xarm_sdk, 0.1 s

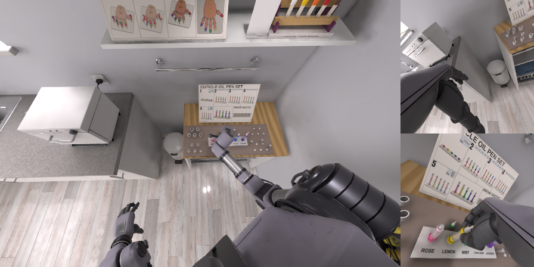R 385 -374 120, 1 1 -100, 51 -86 -1, 10, tips 14 34 124, 22 60 125, 5 59 125, -12 42 55, -28 40 51. L 300 260 230, 0 0 -100, -97 26 0, 96, tips 15 12 123, 26 -105 124, 5 -106 125, -16 -106 122, -40 -102 103. Base. Camera 206 -37 960, 31 -25 -92, -63 -78 0
right.set_servo_cartesian([385.0, -373.6, 120.0, -179.5, -0.7, 30.8])
right.set_gripper_position(92)
right.move_thumb(14.5, 34.1, 123.8)
right.move_index(21.6, 60.2, 125.3)
right.move_middle(5.0, 58.8, 124.7)
right.move_ring(-11.7, 42.4, 55.5)
right.move_little(-27.6, 39.6, 51.3)
left.set_servo_cartesian([300.2, 259.9, 229.6, 180.0, 0.0, -104.9])
left.set_gripper_position(850)
left.move_thumb(15.0, 12.0, 123.1)
left.move_index(25.9, -105.4, 124.4)
left.move_middle(5.0, -106.2, 125.3)
left.move_ring(-16.1, -106.3, 121.7)
left.move_little(-39.7, -102.0, 103.2)
base.move(0.0, 0.0, 0.0)

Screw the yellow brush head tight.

right.set_servo_cartesian([386.3, -374.2, 120.1, -179.9, -0.1, -0.4])
right.set_gripper_position(0)
right.move_thumb(16.0, 48.4, 118.9)
right.move_index(20.6, 52.5, 122.9)
right.move_middle(5.0, 52.4, 121.9)
right.move_ring(-11.6, 42.1, 56.1)
right.move_little(-27.4, 39.7, 51.2)
left.set_servo_cartesian([300.2, 259.8, 229.6, 180.0, -0.1, -104.9])
left.move_thumb(15.0, 11.9, 123.1)
base.move(0.3, 0.0, 0.0)
